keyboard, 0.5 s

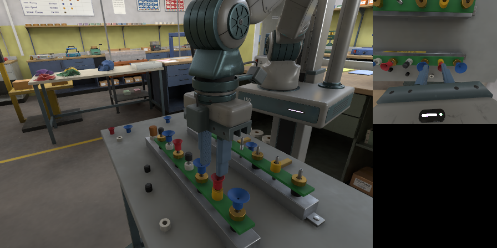R 41 210 309, 0 100 0, 57 0 -82, 33. Base. Camera 326, -1 40 92, 100 4 0

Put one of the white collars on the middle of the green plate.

> a79 f53 s30 q12
